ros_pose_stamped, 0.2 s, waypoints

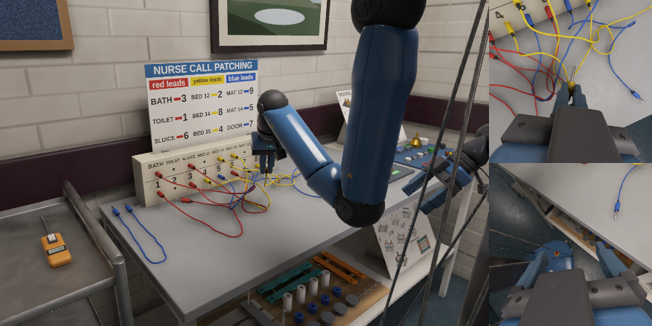R 284 34 881, -6 68 -73, 100 9 0, 94. L 371 431 911, 40 9 -91, 23 -97 1, 13. Base. Camera -560 358 1269, 93 14 -35, 15 -99 0
right_pose: {position: {x: 0.2844, y: 0.0341, z: 0.8813}, orientation: {x: -0.627, y: -0.687, z: -0.247, w: 0.271}}
right_gripper: {position: 0.0940}
left_pose: {position: {x: 0.3714, y: 0.4308, z: 0.9109}, orientation: {x: -0.971, y: -0.112, z: -0.209, w: 0.021}}
left_gripper: {position: 0.0125}
base: {forward: 0.0000, left: 0.0000, turn_left: 0.000}

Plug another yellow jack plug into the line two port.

right_pose: {position: {x: 0.2847, y: 0.0342, z: 0.8810}, orientation: {x: -0.627, y: -0.688, z: -0.247, w: 0.271}}
left_pose: {position: {x: 0.3429, y: 0.4912, z: 0.9091}, orientation: {x: -0.956, y: -0.208, z: -0.202, w: 0.043}}
left_gripper: {position: 0.0000}
base: {forward: 0.0001, left: 0.0001, turn_left: 0.000}
